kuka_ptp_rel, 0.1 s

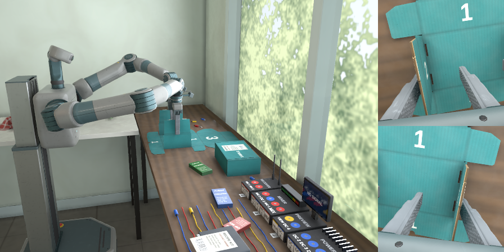R joints 103 23 -95 85 -75 86 -118, 662 -73 99, 0 10 -99, -1 -99 -10, 70. L joints 117 22 -119 86 121 -71 53, 663 95 98, 0 -10 -99, -1 -99 10, 70. Torso joints 597. Base. Camera 388 -1771 655, 19 94 -30, 98 -20 -1

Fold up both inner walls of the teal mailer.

R: PTP_REL {A1 0.47, A2 2.25, A3 0.55, A4 0.64, A5 0.64, A6 0.89, A7 -1.36}
R: GRIP(70.1)
L: PTP_REL {A1 0.64, A2 2.25, A3 0.30, A4 0.31, A5 0.25, A6 -1.27, A7 -1.54}
L: GRIP(70.0)
